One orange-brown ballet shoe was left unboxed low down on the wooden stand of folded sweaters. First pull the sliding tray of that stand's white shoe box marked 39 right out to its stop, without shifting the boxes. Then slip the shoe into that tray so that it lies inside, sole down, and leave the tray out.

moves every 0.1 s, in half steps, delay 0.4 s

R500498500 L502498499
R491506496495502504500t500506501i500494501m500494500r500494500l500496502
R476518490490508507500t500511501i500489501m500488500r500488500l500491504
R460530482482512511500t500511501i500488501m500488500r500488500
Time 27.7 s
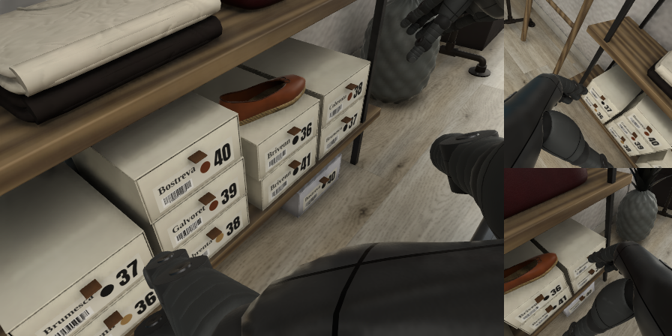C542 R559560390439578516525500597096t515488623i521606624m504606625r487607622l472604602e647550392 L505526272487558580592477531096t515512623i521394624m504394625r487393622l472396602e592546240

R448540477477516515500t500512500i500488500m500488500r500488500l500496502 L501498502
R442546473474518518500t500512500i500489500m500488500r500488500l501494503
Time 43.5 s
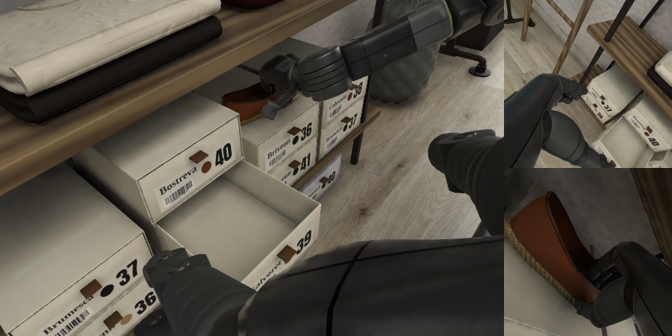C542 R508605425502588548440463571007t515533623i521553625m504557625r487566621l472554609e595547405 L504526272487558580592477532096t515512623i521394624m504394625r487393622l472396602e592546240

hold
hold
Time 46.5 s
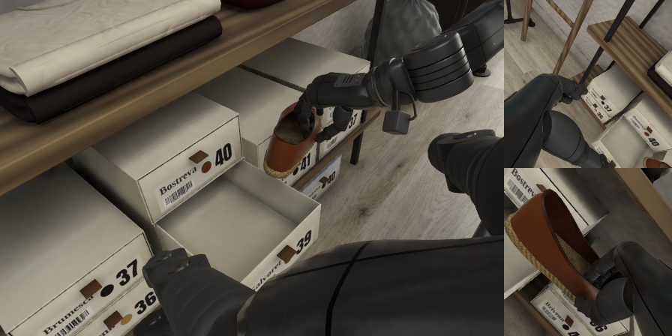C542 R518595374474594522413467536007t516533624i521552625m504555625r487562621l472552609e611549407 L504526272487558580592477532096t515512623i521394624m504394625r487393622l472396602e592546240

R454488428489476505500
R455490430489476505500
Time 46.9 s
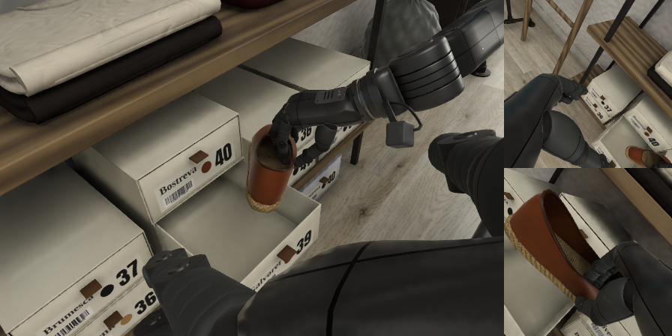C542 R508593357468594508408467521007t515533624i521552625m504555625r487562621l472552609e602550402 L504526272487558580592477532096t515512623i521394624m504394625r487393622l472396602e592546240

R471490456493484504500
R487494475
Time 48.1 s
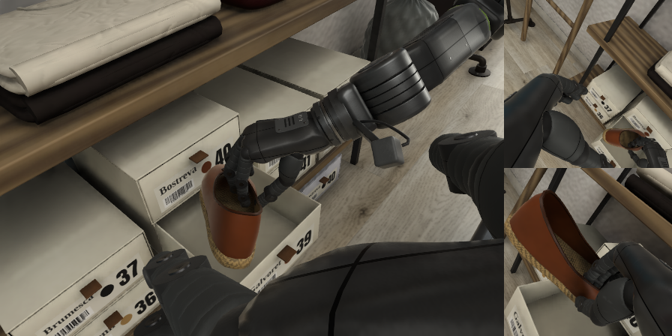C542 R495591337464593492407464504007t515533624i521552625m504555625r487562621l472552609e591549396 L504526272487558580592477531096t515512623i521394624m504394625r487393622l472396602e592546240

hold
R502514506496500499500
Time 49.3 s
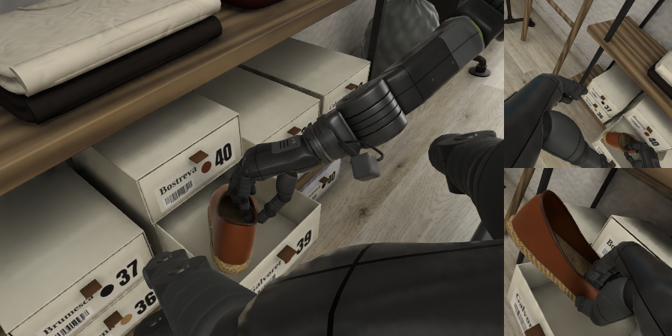C542 R494607344468593484405469509006t515533624i520553625m504555625r488560621l472552609e594549397 L504526272487558580592477531096t515512623i521394624m504394625r487393622l472396602e592546240

R494516531516496498500
R495516524521496494500
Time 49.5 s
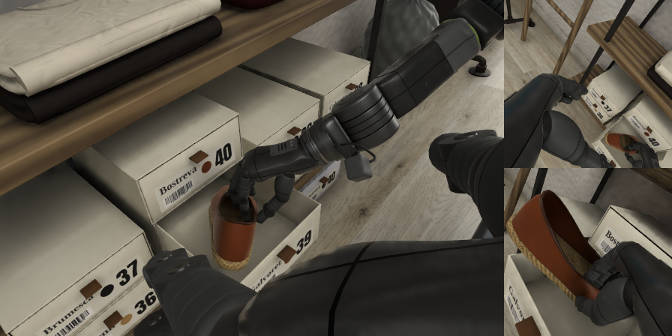C542 R494611347468593484405469509006t515533624i520553625m504555625r488560621l472552609e594549398 L504526272487558580592477531096t515512623i521394624m504394625r487393622l472396602e592546240

R495518520525496493500
R495520510528496490500
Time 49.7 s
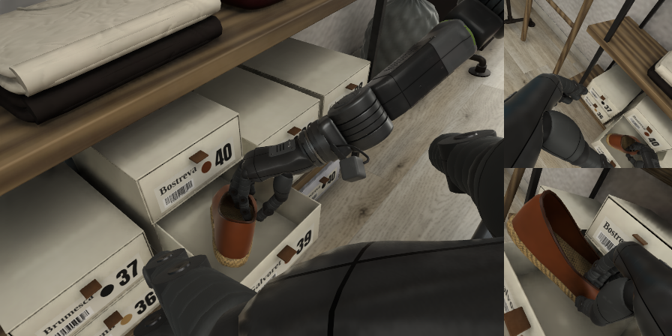C542 R494613351469594486405470508006t515533624i520553625m504555625r488560621l472552609e593549398 L504526272487558580592477532096t515512623i521394624m504394625r487393622l472396602e592546240

R495524505532496487500
R493526498531496485500
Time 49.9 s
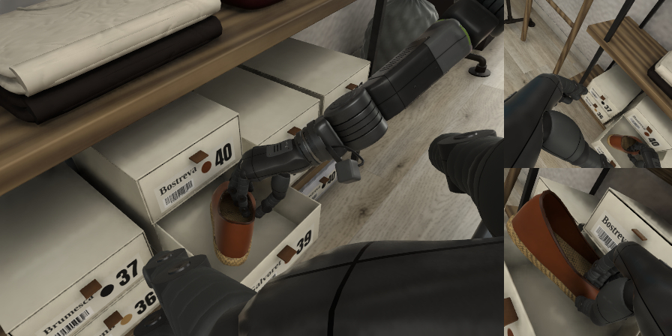C542 R493616355470595492405471505006t515533624i520553625m504555625r488560621l472552609e591548399 L504526272487558580592477532096t515512623i521394624m504394625r487393622l472396602e592546240

R495526495529498485500
R496524495523498487500
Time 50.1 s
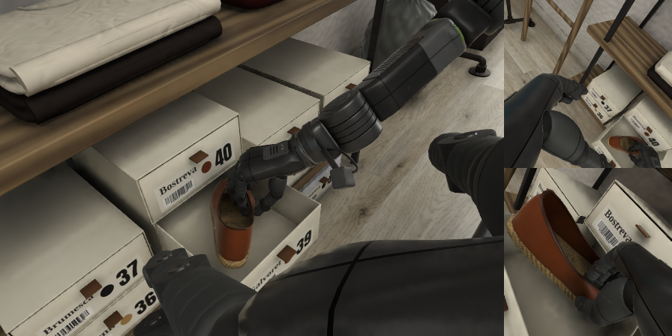C542 R492618357473596501404473501006t515533624i520553625m504555625r488560621l472552609e588547397 L504526272487558580592477532096t515512623i521394624m504394625r487393622l472396602e592546240

R497522497520498488500
R497518497514500492500
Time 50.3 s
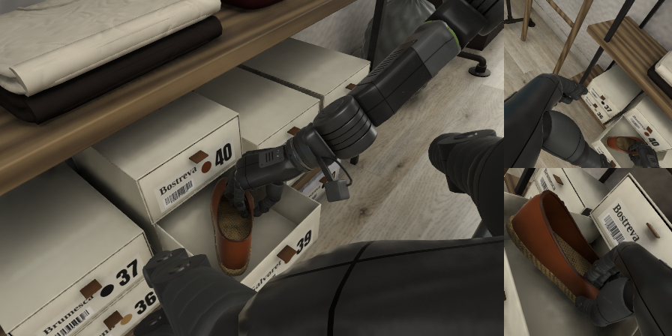C542 R492621357479597512402479497006t515533624i520553625m504555625r488560621l472552609e584546393 L504526272487558580592477532096t515512623i521394624m504394625r487393622l472396602e592546240

R498514494509500495500t501513496i500494497m500496498
R501506498505500496500t500504499i500498499m500499499
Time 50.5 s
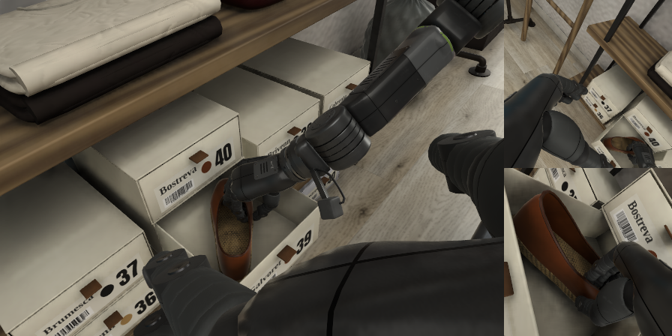C542 R491625357484596522401485494006t515533624i520553625m504555625r488560621l472552609e580545389 L504526272487558580592477532096t515512623i521394624m504394625r487393622l472396602e592546240

Rt500499500i500501500m500501500r500501500l500501500
Rt500499500i500501500m500501500l500502500
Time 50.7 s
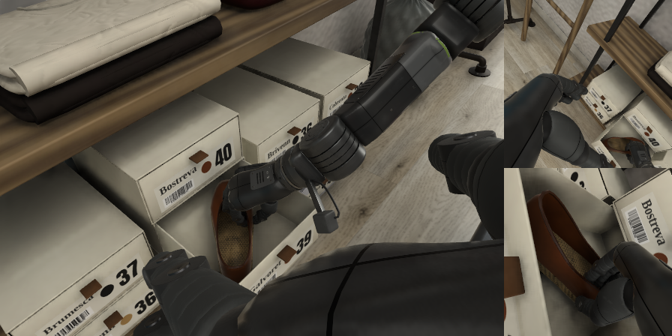C542 R491627357488595528401490493006t515533624i520553625m504555625r488560621l472552609e578545384 L504526272487558580592477532096t515512623i521394624m504394625r487393622l472396602e592546240

Rt500499500i500502500m500502500r500502500l500503500
Rt500498500i500502500m500502500r500503500l500503500
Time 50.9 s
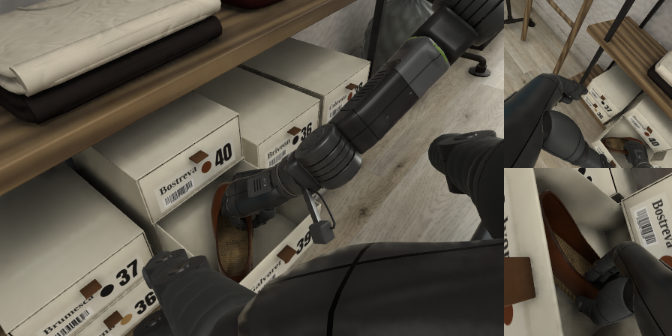C542 R491629357490595531401492492007t515533624i521553625m504555625r488561621l472552609e577544382 L504526272487558580592477532096t515512623i521394624m504394625r487393622l472396602e592546240

Rt500495500i500507500m500507500r500506500l500506500
Rt500492500i500512500m500509500r500508500l500511500
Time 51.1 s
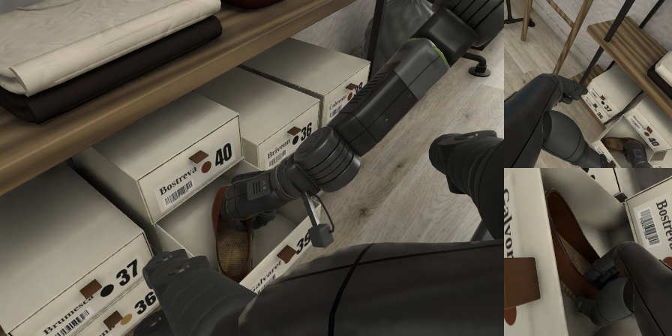C542 R491629357490595531401492492009t515531624i520554625m504557625r488561621l472552609e577544382 L504526272487558580592477531096t515512623i521394624m504394625r487393622l472396602e592546240

Rt500495500m500508500r500505500l500513500
Rt500499500r499500500l500510500
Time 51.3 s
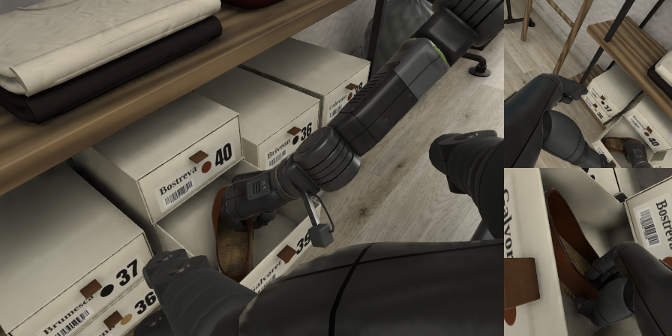C542 R491629357490595531401492492012t515530624i521555625m504558625r488562621l472554609e577544382 L504526272487558580592477531096t515512623i521394624m504394625r487393622l472396602e592546240

Rt500502500
Rr500499500
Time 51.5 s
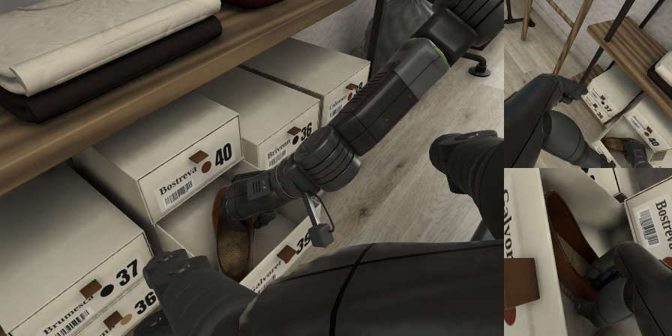C542 R491629357490595531401492492019t515527624i521559625m504562625r488566621l472558609e577544382 L505526272487558580592477531096t515512623i521394624m504394625r487393622l472396602e592546240

hold
hold
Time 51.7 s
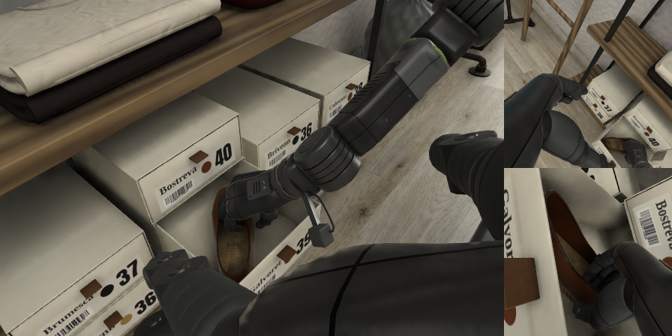C542 R491629357490595531401492492028t515524624i521567625m504567625r488570621l472567609e577544382 L504526272487558580592477531096t515512623i521394624m504394625r487393622l472396602e592546240

R502488499
R506476498m500501501
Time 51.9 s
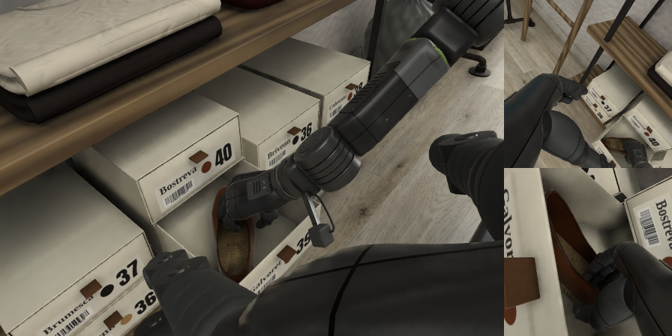C542 R491629357490595531401492493027t515525624i521568625m504567625r488568621l472570609e577544382 L504526272487558580592477531096t515512623i521394624m504394625r487393622l472396602e592546240

R510466497
R510458493e520508519
R516450489e530516512
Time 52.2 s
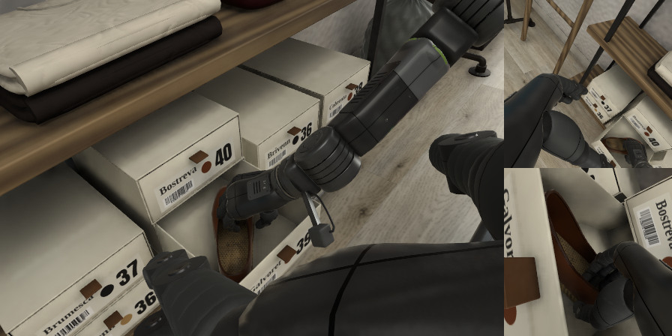C542 R491629357490595531401492493027t515526624i521568625m504567625r488568621l472570609e577544383 L504526272487558580592477531096t515512623i521394624m504394625r487393622l472396602e592546240

R521444486t500497500i500503500m500503499r500503500l500504500e539520506
R529436484t500491500i500509500m500508499r500509500l500509500e540518503
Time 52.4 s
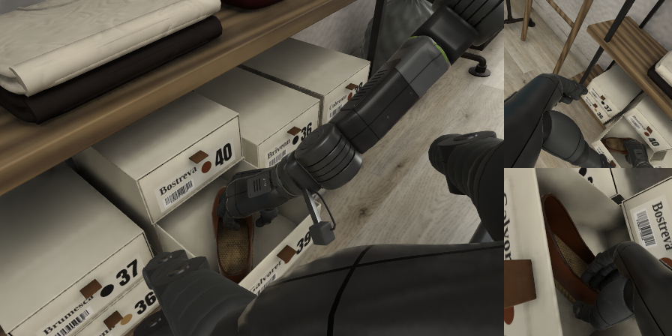C542 R492626357490595531401492493028t515526624i521568625m504568626r488568621l472570609e578545385 L504526272487558580592477531096t515512623i521394624m504394625r487393622l472396602e592546240

R536430479t500488500i500512500m500511500r500512500l500512500e543518498
R540432474e539516497
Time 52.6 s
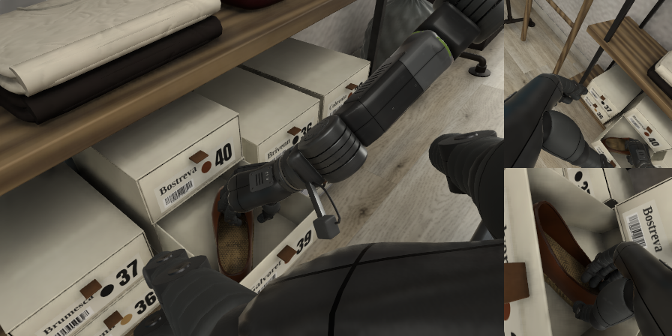C542 R492623356490595531401492493028t515526624i521568625m504568626r488568621l472570609e580545386 L504526272487558580592477531096t515512623i521394624m504394625r487393622l472396602e592546240

R547438468
R554446462
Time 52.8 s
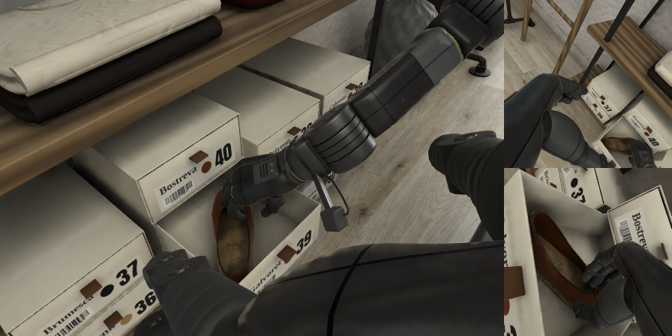C542 R495615354490595531401492493031t515524624i521569625m504570625r488570621l472572609e586549388 L504526272487558580592477531096t515512623i521394624m504394625r487393622l472396602e592546240

R561452458e523506500
R563460457e520506496
